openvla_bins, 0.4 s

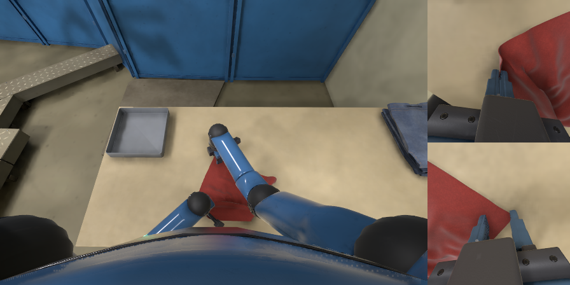R 18 74 963, 0 50 87, -40 -80 46, 38. L -46 285 818, 0 42 91, 79 -56 26, 3. Base. Head 0 60. Camera 1685, 0 -50 -87

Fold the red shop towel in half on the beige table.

128 130 130 128 128 128 94 128 128 128 128 128 128 11 128 128 128 128 128
